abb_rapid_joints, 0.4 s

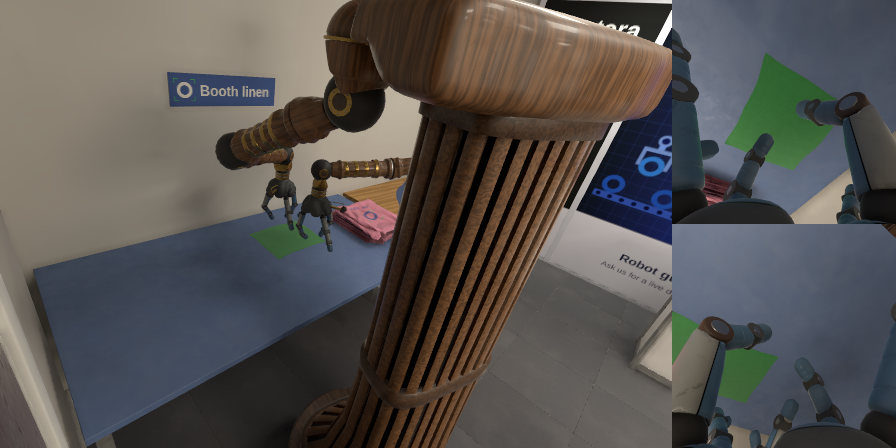R joints 22 53 -99 95 52 -86 -14, 549 58 988, 0 0 -100, -3 100 0, 48, tips 0 -34 179, 146 0 157, 0 33 179, -145 0 159. L joints 31 61 -96 73 63 -77 -41, 743 138 987, 0 0 -100, -3 100 0, 48, tips 0 34 179, 137 0 165, 0 -34 179, -146 0 158. Torso joints 625. Base. Camera -548 632 1703, 75 -46 -47, -45 -88 14
T_ROB_R: MoveAbsJ [22.5,52.9,-99.2,95.5,52.0,-85.7,-14.2], vmax, fine, tool0;
T_ROB_R: g_MoveTo 47.8;
T_ROB_R: Set_thumb [0.0,-34.0,179.2];
T_ROB_R: Set_index [145.8,0.0,157.4];
T_ROB_R: Set_middle [0.0,33.4,178.6];
T_ROB_R: Set_ring [-144.8,0.0,158.7];
T_ROB_L: MoveAbsJ [30.5,61.1,-95.5,73.1,63.0,-77.0,-41.0], vmax, fine, tool0;
T_ROB_L: g_MoveTo 47.7;
T_ROB_L: Set_thumb [0.0,33.7,178.6];
T_ROB_L: Set_index [136.9,0.0,165.3];
T_ROB_L: Set_middle [-0.1,-33.7,179.1];
T_ROB_L: Set_ring [-146.1,0.0,157.5];
Set_torso [625.4];
Set_base [0.0,0.0,0.0];

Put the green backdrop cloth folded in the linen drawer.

T_ROB_R: MoveAbsJ [22.5,52.9,-99.3,95.6,51.9,-85.8,-14.1], vmax, fine, tool0;
T_ROB_R: g_MoveTo 48.2;
T_ROB_R: Set_thumb [0.0,-34.1,179.2];
T_ROB_R: Set_index [145.6,0.0,157.7];
T_ROB_R: Set_middle [0.0,33.7,178.7];
T_ROB_R: Set_ring [-147.4,0.0,156.8];
T_ROB_L: MoveAbsJ [30.7,61.1,-95.6,73.3,62.9,-77.0,-40.8], vmax, fine, tool0;
T_ROB_L: g_MoveTo 47.6;
T_ROB_L: Set_thumb [0.0,33.8,178.6];
T_ROB_L: Set_index [142.4,0.0,160.3];
T_ROB_L: Set_middle [-0.1,-33.4,179.3];
T_ROB_L: Set_ring [-146.2,0.0,157.8];
Set_base [62.6,11.7,-3.2];
